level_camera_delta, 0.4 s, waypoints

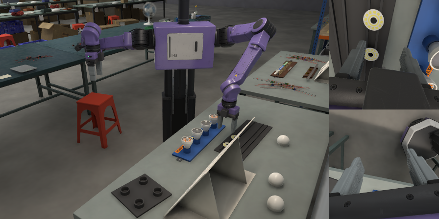R -344 443 1320, 0 100 -1, 16 1 99, 75. L 301 681 1202, 0 100 1, -78 0 63, 62. Base. Camera 770, 0 43 90, 100 1 0

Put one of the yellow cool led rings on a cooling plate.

R500500500500500500500 L502518460499499500500 B500500500
